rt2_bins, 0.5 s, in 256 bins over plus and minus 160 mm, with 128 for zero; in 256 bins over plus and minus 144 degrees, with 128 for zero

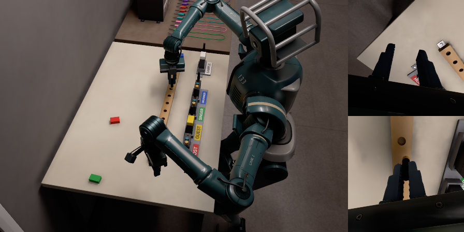R 420 -136 955, -1 0 -100, -96 -27 1, 10. L 380 409 1056, 1 0 -100, 58 -82 1, 35. Base. Camera 217 989 1995, 11 -65 -75, -98 -18 1

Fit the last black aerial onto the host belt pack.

0 91 223 161 128 128 178 254 128 128 128 128 128 128 173 128 128 128
